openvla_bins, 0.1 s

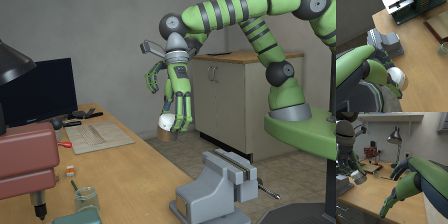R 2 -67 1117, 2 92 -40, -85 -19 -49, 88, tips 15 -11 143, 23 92 144, 6 92 144. L 3 22 910, -20 88 44, -44 -48 76, 62, tips 14 -4 146, 23 -80 144, 6 -80 144. Camera 413, -7 -97 -24

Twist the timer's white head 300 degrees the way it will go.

125 130 121 119 126 129 190 128 128 128 128 128 128 128 128 128 127 125 126 136 117 127 101 128 128 128 128 128 128 128 128 128
